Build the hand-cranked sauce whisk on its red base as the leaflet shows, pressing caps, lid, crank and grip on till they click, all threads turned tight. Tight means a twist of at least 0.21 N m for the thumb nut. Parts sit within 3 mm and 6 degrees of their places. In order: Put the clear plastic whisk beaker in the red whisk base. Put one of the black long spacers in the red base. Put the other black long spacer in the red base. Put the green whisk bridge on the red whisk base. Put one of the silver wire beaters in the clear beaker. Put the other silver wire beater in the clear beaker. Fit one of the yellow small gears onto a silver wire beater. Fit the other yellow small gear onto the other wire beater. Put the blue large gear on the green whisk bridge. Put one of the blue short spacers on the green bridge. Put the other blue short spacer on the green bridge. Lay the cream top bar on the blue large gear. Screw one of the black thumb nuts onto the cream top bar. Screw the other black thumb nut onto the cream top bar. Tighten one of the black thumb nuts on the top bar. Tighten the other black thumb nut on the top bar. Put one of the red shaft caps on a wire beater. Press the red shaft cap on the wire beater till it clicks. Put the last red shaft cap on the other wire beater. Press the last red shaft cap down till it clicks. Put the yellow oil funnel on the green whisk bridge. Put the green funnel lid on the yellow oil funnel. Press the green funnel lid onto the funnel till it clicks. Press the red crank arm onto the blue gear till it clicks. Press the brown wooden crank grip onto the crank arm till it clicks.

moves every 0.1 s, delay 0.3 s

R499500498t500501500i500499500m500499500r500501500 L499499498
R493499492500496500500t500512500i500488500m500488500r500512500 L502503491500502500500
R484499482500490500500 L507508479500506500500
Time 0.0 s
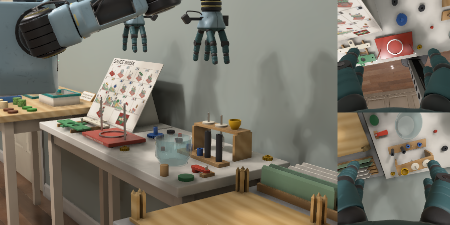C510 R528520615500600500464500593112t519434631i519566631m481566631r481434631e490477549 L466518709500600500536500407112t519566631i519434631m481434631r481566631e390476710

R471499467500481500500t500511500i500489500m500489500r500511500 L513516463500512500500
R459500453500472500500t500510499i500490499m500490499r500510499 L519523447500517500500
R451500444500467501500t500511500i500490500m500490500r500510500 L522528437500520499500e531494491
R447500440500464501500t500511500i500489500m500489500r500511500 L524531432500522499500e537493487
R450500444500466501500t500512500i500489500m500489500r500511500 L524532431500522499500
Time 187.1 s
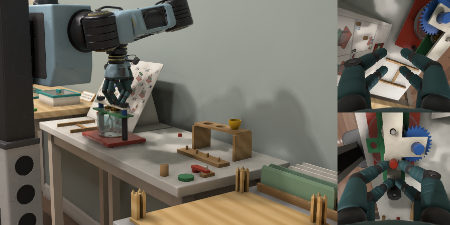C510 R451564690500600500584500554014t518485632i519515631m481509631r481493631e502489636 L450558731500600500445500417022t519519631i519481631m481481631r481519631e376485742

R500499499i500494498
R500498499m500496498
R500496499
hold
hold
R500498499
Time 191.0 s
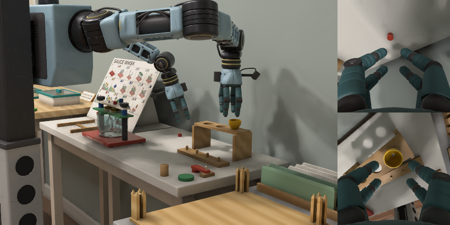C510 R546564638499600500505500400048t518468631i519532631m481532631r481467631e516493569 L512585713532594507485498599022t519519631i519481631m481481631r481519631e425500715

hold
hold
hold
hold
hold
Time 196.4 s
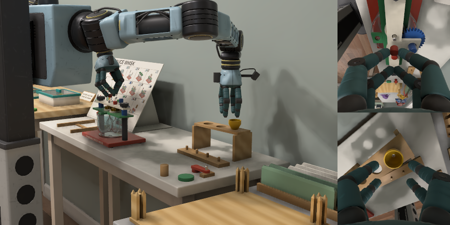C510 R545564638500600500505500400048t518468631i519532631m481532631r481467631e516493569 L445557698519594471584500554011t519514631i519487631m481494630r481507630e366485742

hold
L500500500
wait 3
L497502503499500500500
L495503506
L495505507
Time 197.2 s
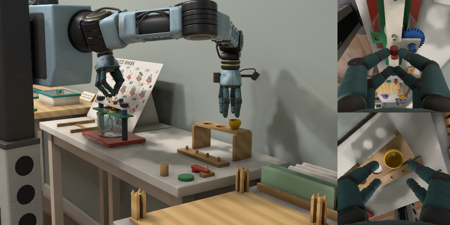C510 R545564638500600500505500400048t518468631i519532631m481532631r481467631e516493569 L446557699519594471584500554011t519514631i519487631m481494630r481507630e366485742

L496506505
L498507502500501500500
L499508500
L499508499
L499507499
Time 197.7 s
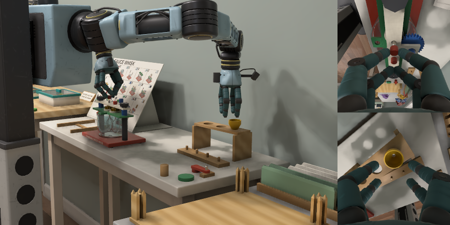C510 R545564638500600500505500400048t518468631i519532631m481532631r481467631e516493569 L444559701519594470584500554011t519514631i519487631m481494630r481507630e365486742

hold
L498502500
hold
hold
hold
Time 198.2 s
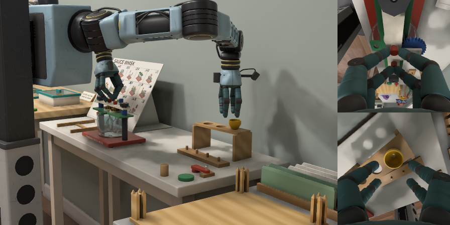C510 R545564638500600500505500400048t518468631i519532631m481532631r481467631e516493569 L444562701519594470584500554011t519514631i519487631m481494630r481507630e365487743

L499498499t500499500i500502500m500502500r500498500
L499497499t500499500i500499500m500499500r500499500
L499494500t500502500i500498500m500498500r500502500
L499491500t500504500i500496500m500496500r500504500
L499490500t500506500i500495500m500490500r500510500
L499490499501502500500t500504500i500497500m500490500r500510500
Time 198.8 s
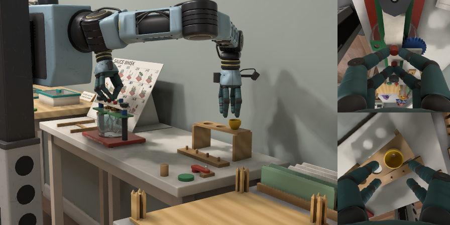C510 R545564638500600500505500400048t518468631i519532631m481532631r481467631e516493569 L444561700519594470584500554013t519515631i519486631m481493631r481507631e365487743

L498494498506512501500t500501500i500498500
L497498497513525503500r500504500e525487497
L496501496517533504500m500498500
L496502495519537504500
L495502496519537504500
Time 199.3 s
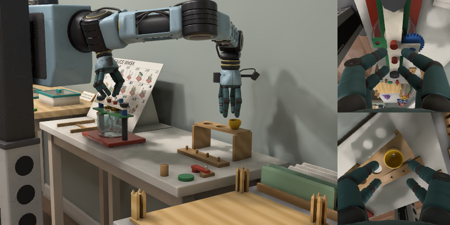C510 R545564638500600500505500400048t518468631i519532631m481532631r481467631e516493569 L444558700516595473588499547022t519520631i519481631m481483631r481517631e368485742

L494502497518535504500t500496500i500505500m500504500r500496500
L495501499513524503500
L497499499507512501500t500496500i500505500
L498500500t500496500i500505500m500504500r500496500
L498502500t500496500i500504500m500504500r500496500
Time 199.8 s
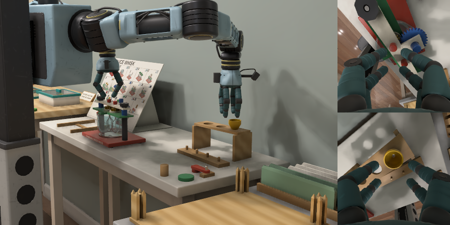C510 R545564638500600500505500400048t518468631i519532631m481532631r481467631e516493569 L442559699501600494600499498020t519519631i519482631m481482631r481518631e379480740

Lt500496500m500504500r500496500
Lt500498499i500505498m500504499r500496499
Lt500498500i500501500m500502500r500498500
Lt500498499i500505498m500503499r500497499
Lt500499501i500499501m500500501r500500501
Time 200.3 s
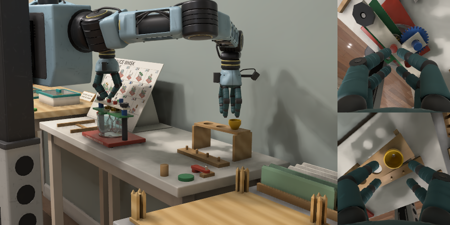C510 R545564638500600500505500400048t518468631i519532631m481532631r481467631e516493569 L442559699500600500599500487007t519512631i519489631m481488631r481512631e381479739

Lt500499500i500504499m500503499r500497499
L499500500i500501500m500501500r500499500
L499501499t500500501i500498501m500499501r500501501
Lt500501501i500497501m500498501r500502501
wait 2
L499502500
L499504500e501499500
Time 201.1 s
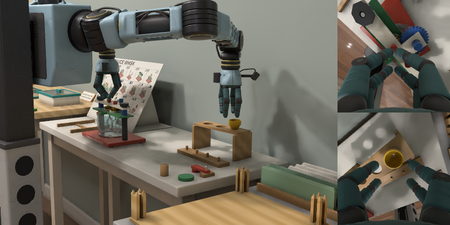C510 R545564638500600500505500400048t518468631i519532631m481532631r481467631e516493569 L442560699500600500599500487003t519510631i519490631m481490631r481510631e382479739

L499507500e502500500
L499508500e502503501
L499510500e503504501
L498513500e504505501
L498512500499500500500
hold
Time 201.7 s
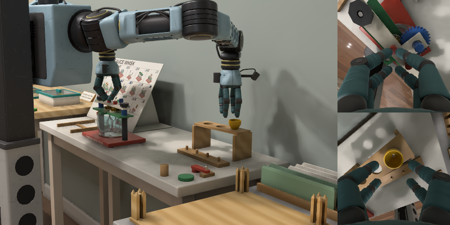C510 R545564638500600500505500400048t518468631i519532631m481532631r481467631e516493569 L442562699500600500599500487004t519510631i519490631m481490631r481510631e383479739

Lt500497499i500499502
hold
Lt499495498i500499503
Lt499494498i500498504
L499503500t500495498i500496503m500501500r500499500
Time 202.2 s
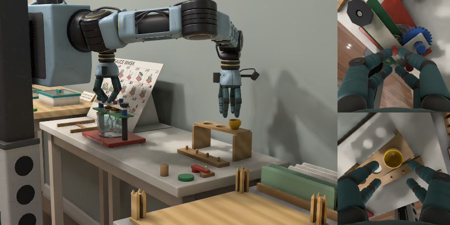C510 R545564638500600500505500400048t518468631i519532631m481532631r481467631e516493569 L441563699500600501599500487007t519514632i519491629m481490631r481510631e383479739

L499497500i500499501m500503499r500497499
L499492500t500499500i500500499m500501500r500499500
L499489500t500502500i500500499m500498500r500502500
L498489500t500506500i500498499m500495500r500505500
L498491499499498499500t500508500i500493501m500490500r500510500
L500495500493487498500
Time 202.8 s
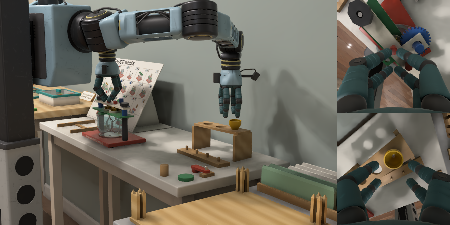C510 R545564638500600500505500400048t518468631i519532631m481532631r481467631e516493569 L442561699500600500599500487005t518511631i519490630m481491631r481509631e382479739

L503497502487475497500t500503500i500494502
L503498503483466497500i500496501
L503497504482464496500e472512506
L502497504481463496500e469512505
L502498504482465496500
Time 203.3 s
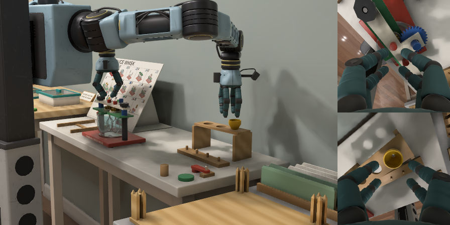C510 R545564638500600500505500400048t518468631i519532631m481532631r481467631e516493569 L443558699503599490600497506020t518520631i519483630m481482631r481518631e376481741

L501502503488476497500
L500507502494488498500
L500512500
L499513499t500494500i500504500m500504500r500496500
L499510499
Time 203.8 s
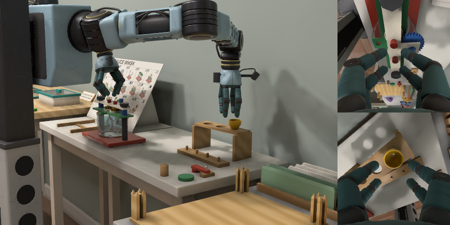C510 R545564638500600500505500400048t518468631i519532631m481532631r481467631e516493569 L444558701518594471585500553022t518520631i519481631m481481631r481519631e365486742

Li500504500m500504500r500496500
Lt500494499i500504500m500504500r500496500
Lt500499499i500504500m500504500r500496500
Li500499500m500504500r500496500
Lm500504500r500496500
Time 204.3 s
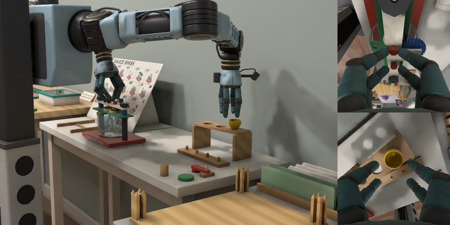C510 R545564638500600500505500400048t518468631i519532631m481532631r481467631e516493569 L444562701519594471584500554013t518514631i519485631m481485631r481515631e366487743

Lm500504500r500496500
Lt500501500m500504500r500496500
Lm500504500r500496500
Lm500504500r500496500
Lt500499500i500503499m500502499r500498499
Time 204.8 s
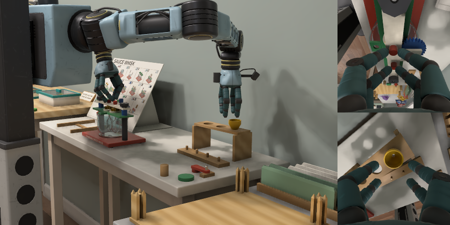C510 R545564638500600500505500400048t518468631i519532631m481532631r481467631e516493569 L444562701519594471584500554014t518514631i519484631m481491631r481509631e366487743

Lt500497499i500506498m500504498r500496498
Lt500496500i500505500m500503500r500497500
Lt500499500i500501500m500501500r500499500
Lt500498499i500503499m500504498r500496498
Li500504498
L499499500t500496499i500505498m500506498r500494498
L499498500
L499497500
L499496500t500497499
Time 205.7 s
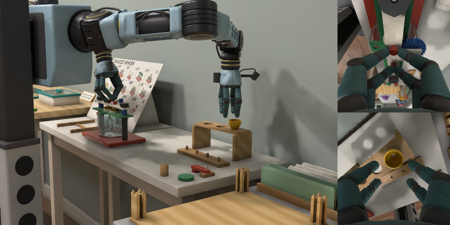C510 R545564638500600500505500400048t518468631i519532631m481532631r481467631e516493569 L444562701519594471584500554011t518514631i519486631m481494631r481506631e366487743

hold
hold
hold
R498507499 Lt500496499i500507498m500507497r500492497
R498515499 Lt500493497i500512496m500512494r500488494
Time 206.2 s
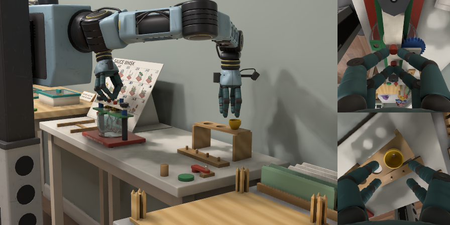C510 R545564638500600500505500400048t518468631i519532631m481532631r481467631e516493569 L444561701519594471584500554011t518513631i519486631m481494631r481506631e365487743

R498520499 Lt500491496i500515494m500515492r500485492
R499518500t500506500i500494500m500494500r500506500
R499511499t500502500i500497500m500497500r500503500 Lt500494498i500510496m500511495r500490495
R499505500500500499500t500505499i500492499m500492499r500508499 Lt500499500i500504498m500509496r500492496
R499501500t500505500i500495500m500495500r500505500 Lt500500501i500503500m500510496r500491496
Ri500495500m500495500 Lt500499500i500504499m500511495r500489495
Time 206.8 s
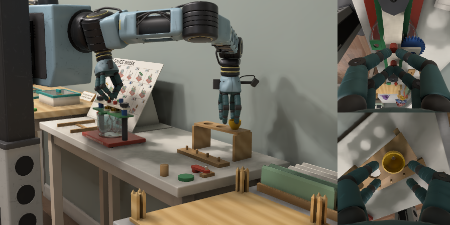C510 R545570638499600500505500400044t518470631i519530631m481530631r481469631e516495570 L444561701519594471584500554000t518508629i519491629m481494631r481505631e365487743

Rt500499501i500501501m500496501r500504501 Lt500498499i500505498m500512494r500488494
Rt500501500i500496500m500497500r500503500 Lt500497499i500507497m500514493r500486493
Rt500505499i500490498m500493498r500508498 Li500508497m500515493r500485493
Rt500510497i500484495m500488496r500512496 Lt500496498i500508496
Rt500510497m500489496r500511496
